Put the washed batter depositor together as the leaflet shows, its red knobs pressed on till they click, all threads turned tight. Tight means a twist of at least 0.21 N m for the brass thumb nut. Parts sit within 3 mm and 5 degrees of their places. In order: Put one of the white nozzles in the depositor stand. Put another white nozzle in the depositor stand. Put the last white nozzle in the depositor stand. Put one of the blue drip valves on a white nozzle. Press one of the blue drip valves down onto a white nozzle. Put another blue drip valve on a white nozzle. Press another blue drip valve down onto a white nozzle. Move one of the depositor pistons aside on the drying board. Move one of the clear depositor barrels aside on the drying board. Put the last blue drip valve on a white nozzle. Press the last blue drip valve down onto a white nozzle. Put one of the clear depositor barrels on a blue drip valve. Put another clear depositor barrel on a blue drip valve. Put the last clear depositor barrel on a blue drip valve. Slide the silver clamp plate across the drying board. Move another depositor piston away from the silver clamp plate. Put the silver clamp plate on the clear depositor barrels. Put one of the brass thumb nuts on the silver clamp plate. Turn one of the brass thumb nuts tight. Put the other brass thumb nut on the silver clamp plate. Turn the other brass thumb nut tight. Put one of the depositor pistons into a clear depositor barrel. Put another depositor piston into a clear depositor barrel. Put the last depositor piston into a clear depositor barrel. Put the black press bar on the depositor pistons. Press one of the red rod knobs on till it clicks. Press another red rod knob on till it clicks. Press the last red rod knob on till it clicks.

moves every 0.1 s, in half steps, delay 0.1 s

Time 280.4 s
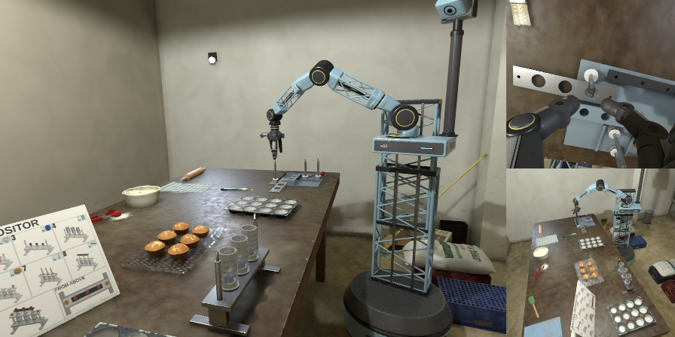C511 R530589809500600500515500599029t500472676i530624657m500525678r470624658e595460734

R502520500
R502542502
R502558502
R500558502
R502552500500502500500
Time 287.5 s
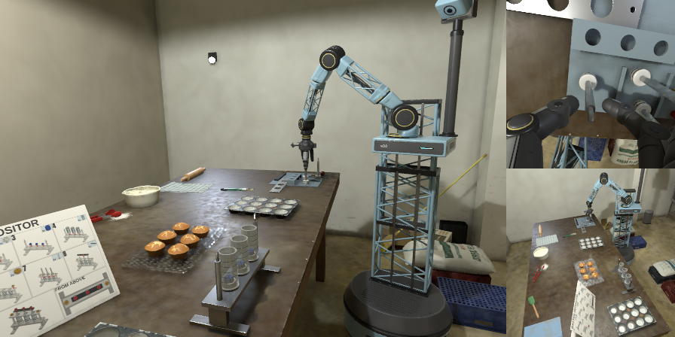C511 R581604795501600504523496597035t500470675i530625657m500528678r470623659e609440732

R502464498t500489500m500511500
R500464500t500488500m500511500
R498468502t500488500m500511500
R491474504500502498500t500488500m500512500
R486478507t500488500m500512500
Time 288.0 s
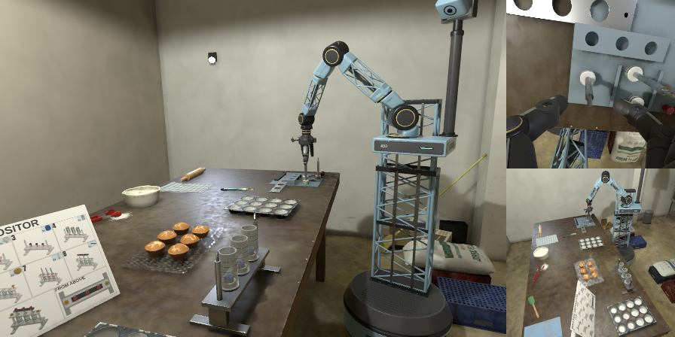C511 R581594796501600505524495597071t500452676i530625657m500546678r470622659e612435727

R480484508t500488500m500512500
R475488511500500498500t500487500m500511500
R471494512t500487500m500511500
R467498511t500487500m500511500
R469502512498502498500t500488500m500512500
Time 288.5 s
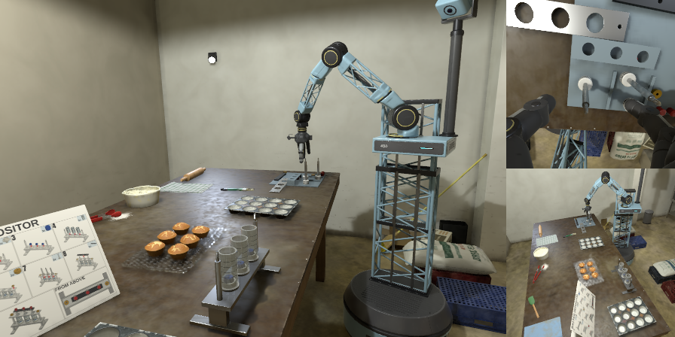C511 R574592798502600505524495597103t500436676i530625657m500562678r470622659e610437726

R470504514t500488500m500512500
R468506514t500488500m500511500
R468508514500500498500t500488500m500511500
R471510512t500490501m500511500
R471512512t500491500m500508500
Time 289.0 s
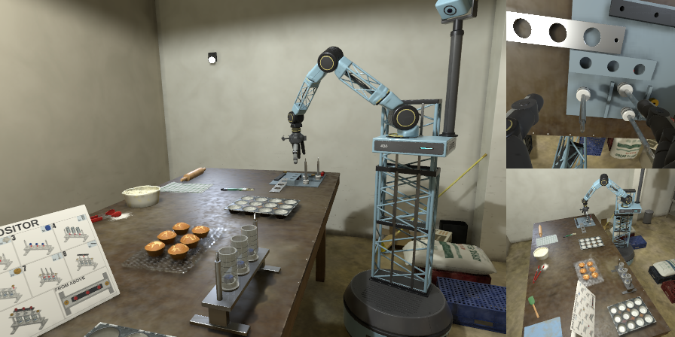C511 R566593802504600504525495597140t500418676i530625657m500581678r470622659e605443726

R471514512500502500500
R471514512500502498500
R471516512
R473518513t500499500
R475520511500500500500
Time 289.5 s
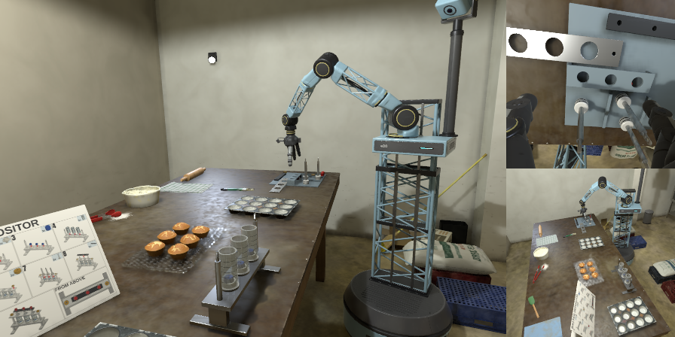C511 R558597805506600504526495596152t500411676i530625657m500587678r470622659e599450728

R475520511
R474522509500500498500
R475522511
R478522510
R478522510500502500500
